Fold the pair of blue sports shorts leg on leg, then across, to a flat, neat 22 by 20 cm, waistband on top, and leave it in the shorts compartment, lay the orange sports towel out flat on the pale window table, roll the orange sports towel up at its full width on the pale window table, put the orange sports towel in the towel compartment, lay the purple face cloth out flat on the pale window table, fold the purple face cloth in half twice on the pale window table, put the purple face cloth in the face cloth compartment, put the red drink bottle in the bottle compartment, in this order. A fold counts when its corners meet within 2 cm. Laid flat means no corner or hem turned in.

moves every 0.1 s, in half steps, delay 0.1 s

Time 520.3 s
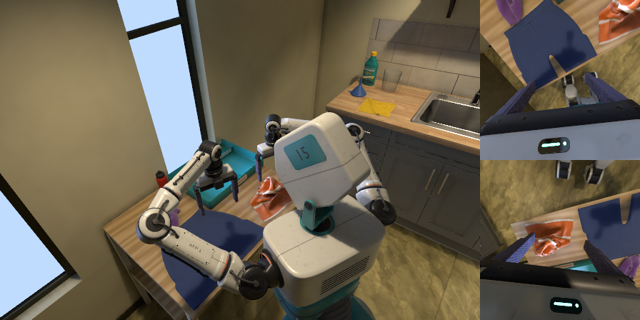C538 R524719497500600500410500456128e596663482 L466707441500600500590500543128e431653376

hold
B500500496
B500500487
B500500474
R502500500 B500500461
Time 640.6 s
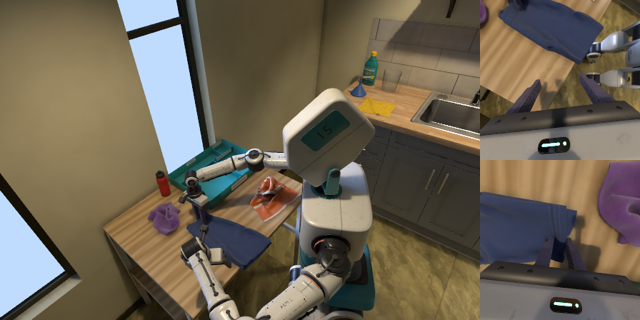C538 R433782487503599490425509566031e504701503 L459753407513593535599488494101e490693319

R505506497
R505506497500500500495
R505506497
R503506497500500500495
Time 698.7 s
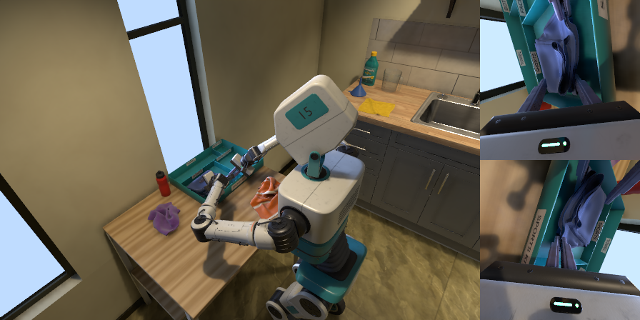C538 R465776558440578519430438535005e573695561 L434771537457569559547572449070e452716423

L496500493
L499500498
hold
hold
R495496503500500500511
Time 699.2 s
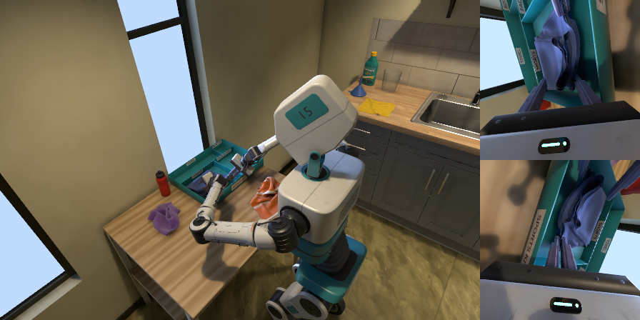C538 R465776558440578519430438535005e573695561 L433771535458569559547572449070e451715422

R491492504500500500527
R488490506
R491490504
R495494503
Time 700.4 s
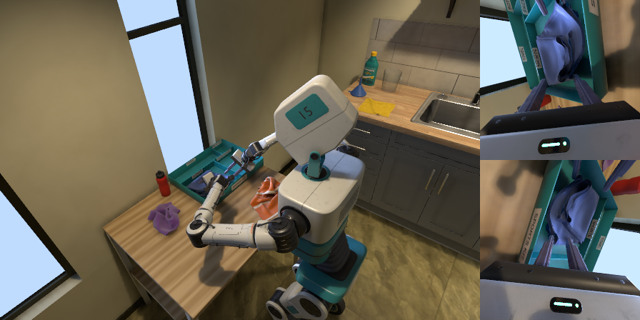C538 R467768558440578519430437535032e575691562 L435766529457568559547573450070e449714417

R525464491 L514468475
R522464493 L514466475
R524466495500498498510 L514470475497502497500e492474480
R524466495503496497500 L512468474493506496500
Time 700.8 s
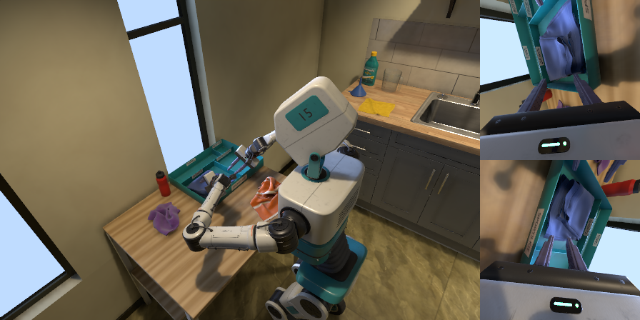C538 R472761556440578519430438535032e581687563 L439759523458568559547573450070e447711411

R525468498503494497519 L508468473488510497500
R527472500503494495500 L507470471486512497500
R526470502504494493529 L501468469487512495500
R526470502501492494500 L501468469487512495500
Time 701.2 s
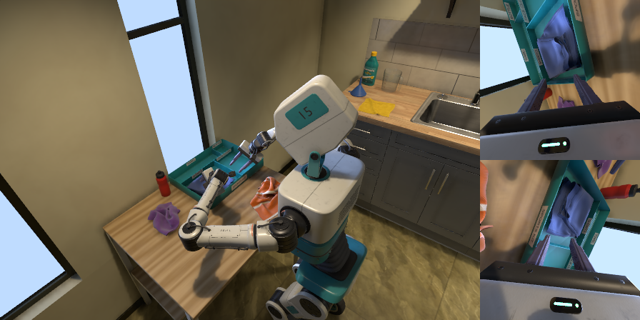C538 R478753556442579518427439530060e587682564 L440752517464574556544567440070e445704407

R528472504503492495509 L497470469488512497500
R530474505503492495500 L495470468488512497500
R527474506503494495500 L493470470489510495500
R517486506 L496482483493506496500
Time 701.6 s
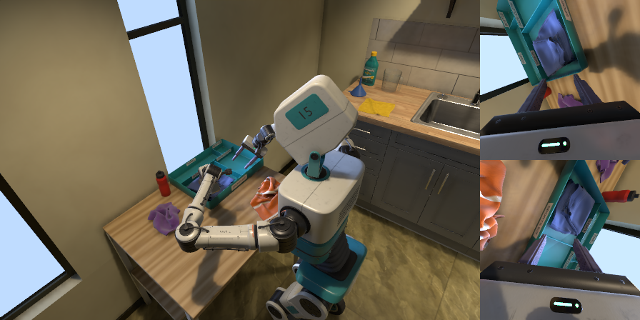C538 R484747557444581517423441524070e593679564 L439745510471580552540560431070e444699402

R504496501500498498500 L499494496496502499500
hold
hold
B500500501
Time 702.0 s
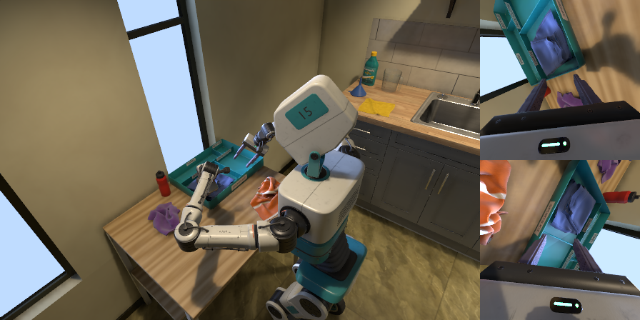C538 R486746557445582516422442523070e595678564 L439743508473582551539557428070e444697401

B500500510
B500500526
L499502498 B500500543
R497500497 B500500555
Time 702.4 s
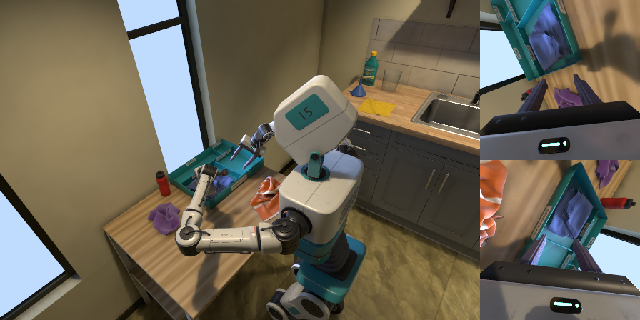C538 R479746553444582513421442519070e590678565 L435743501470582549543558431070e445697396

L499500498 B500500562
L500500498 B500500562
B500500557
B500500546
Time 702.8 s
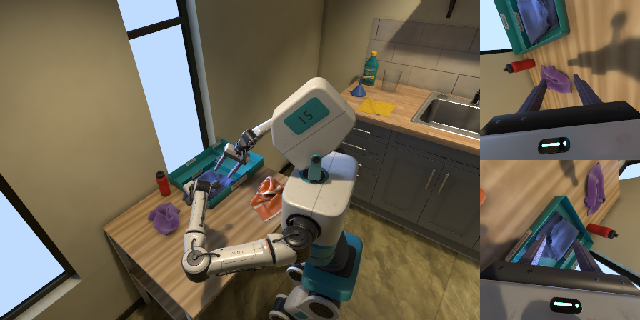C538 R458746533443582503418443504070e565678566 L425743474461582543555558440070e454697374

B500500531
R501500502 L501500502 B500500514
R503500503 L501500504
hold
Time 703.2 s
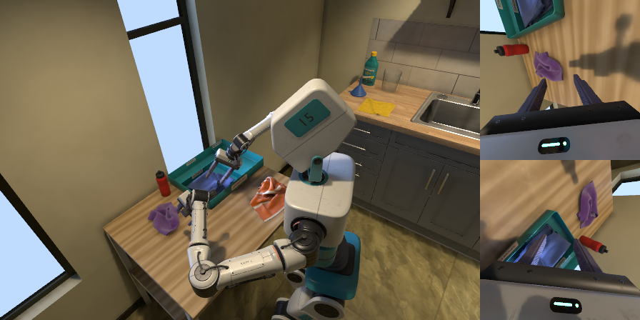C538 R451746524443582498418443497070e552678565 L422743463458582540560558445070e461697362

hold
hold
R499500512497510493495
R498500526497520487490
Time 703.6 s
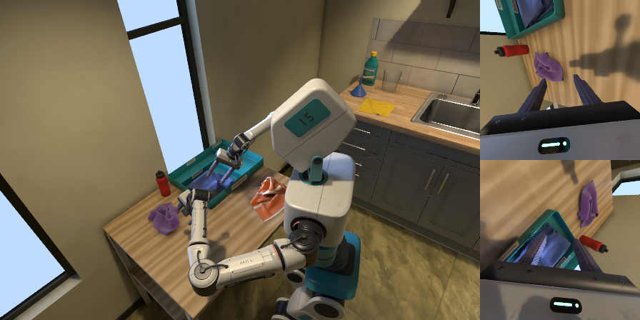C538 R451746525443582499418443498070e553678565 L422743463458582540560558444070e461697363

R497500530495524485500
R497502530495524485496
R498502528495524485500
R498504528497524485495
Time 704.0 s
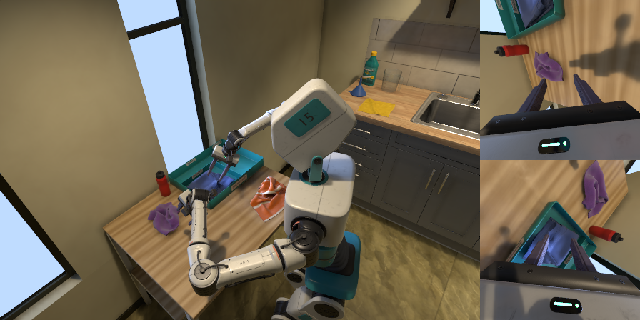C538 R451746531454588505413453515056e549676563 L422743463458582540560558444070e461697363

R498506526497524485500
R498506526495524485495
R498506526495524485500
R498508524497524485496
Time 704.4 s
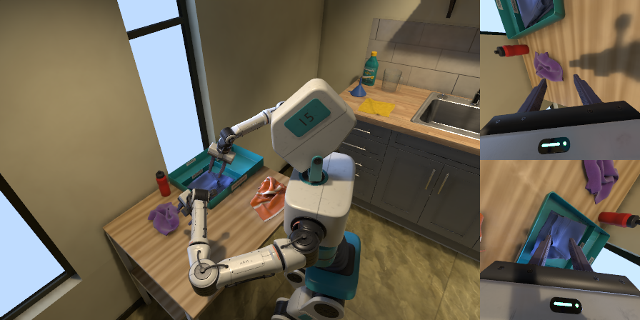C538 R450747537466594509413465533046e543675560 L422743463458582540560558444070e461697363

R498508524497524485500
R498510524495524485495
R499510522495524485500
R499514522495524485500
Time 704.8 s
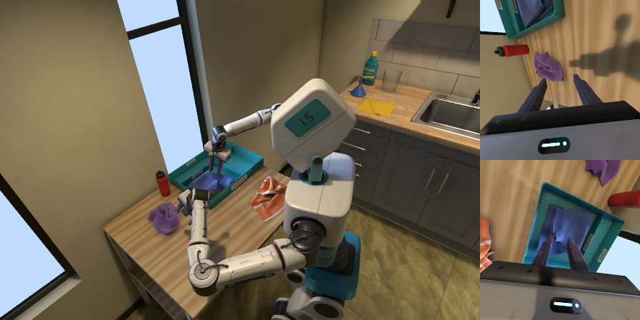C538 R450749543480597511417477550037e537676556 L422743463458582540560558444070e461697363

R499522522493518484500
R498534524491512486500
R499552522489510487500
R500566518489510487500
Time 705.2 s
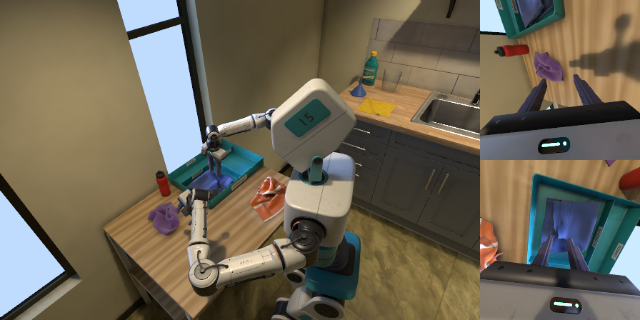C538 R450756548493600507422490562037e530679552 L422743463458582540560558444070e461697363

R499568512490508490500
R499564506493504494500
R498562501499502498500
R498558501
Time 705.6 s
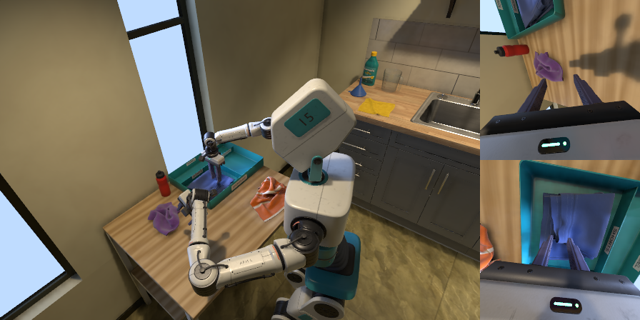C538 R450770550500600500425500566037e524689548 L422743463458582540560558444070e461697363

R500536500
hold
hold
hold
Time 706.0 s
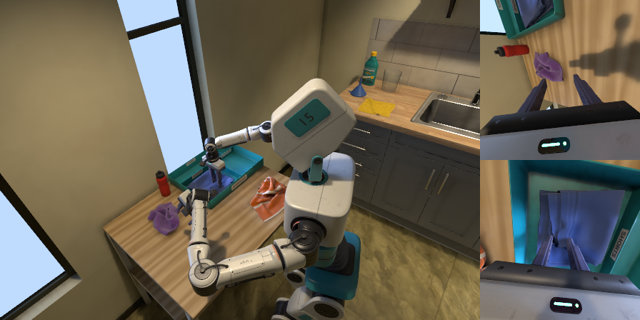C538 R450777550500600500425500566037e523693547 L422743463458582540560558444070e461697363

R505500497500500500490
R510500494500500500490
R510500494500500502490
R508500494e506488508
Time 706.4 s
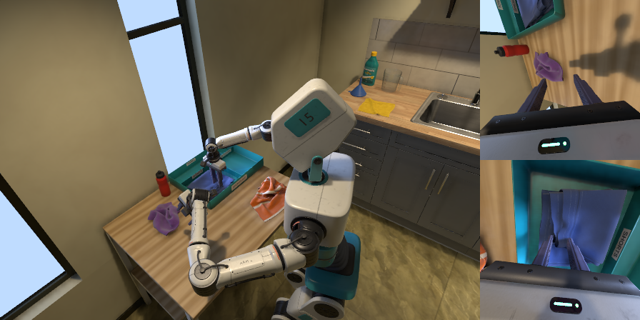C538 R451777549500600500425500566028e524693548 L422743463458582540560558444070e461697363

R506500493498500500490
R506498493499500498490
R503500497500500500490
R500500498500500500492
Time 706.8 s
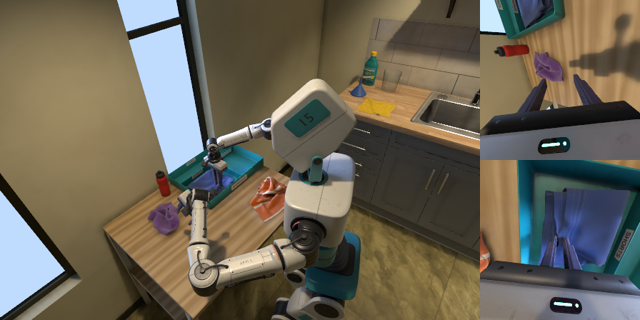C538 R452777548500600500425500566016e525691549 L422743463458582540560558444070e461697363

R500500500500500500492
R500500500
R500500500500500500495
hold
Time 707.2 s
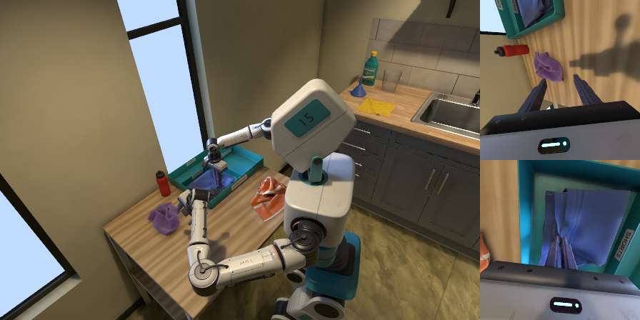C538 R452777548500600500425500566003e526691550 L422743463458582540560558444070e461697363

R500500500
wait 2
R504498499505500505500
R510496494510500510500
R512496493511500513500
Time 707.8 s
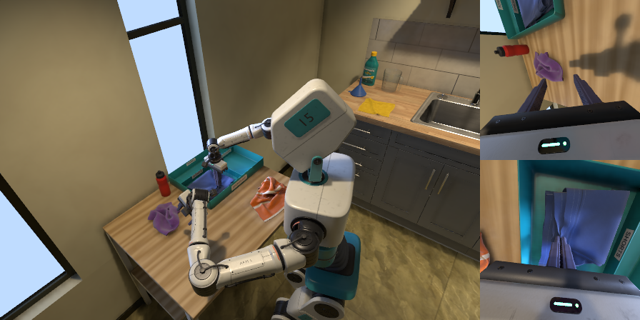C538 R453776548498600502425498566003e527690551 L422743463458582540560558444070e461697363

R512500493510500510500
R512500494510500510500
R512502494511500513500
R512502494511500513500
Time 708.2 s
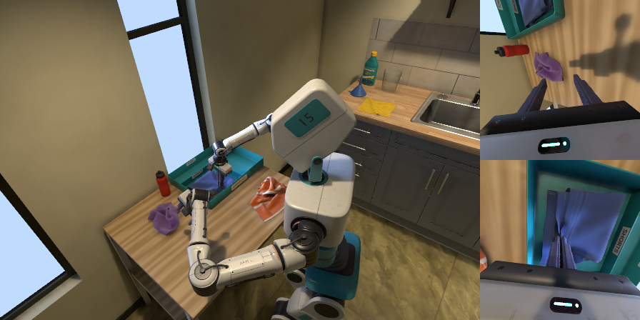C538 R455776546489599510426485565003e533686555 L422743463458582540560558444070e461697363

R510504494509500512500
hold
R502502499
hold
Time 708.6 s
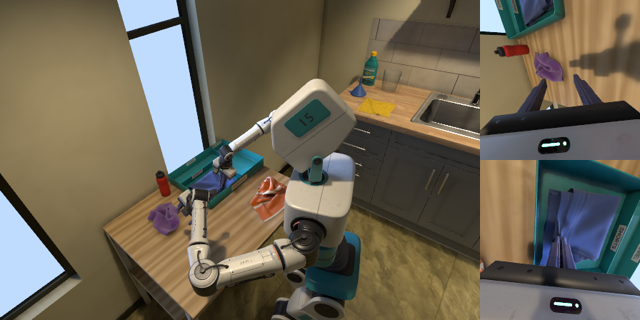C538 R457777545480597517428474564003e536684558 L422743463458582540560558444070e461697363

hold
R502496499502500500519
R505488497
R508470494500500500500
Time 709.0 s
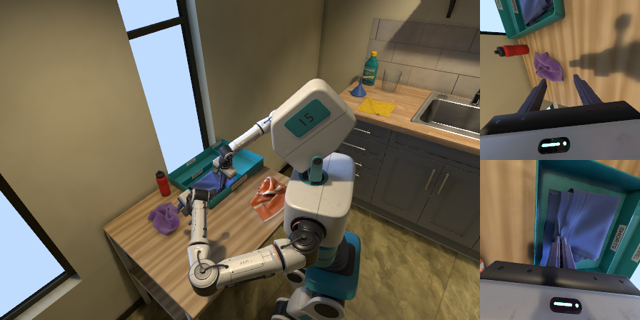C538 R457776545481597517428474564003e536684558 L422743463458582540560558444070e461697363

R508458494
R509460496500496500500
R508466500500490498500
R508472502501480496500
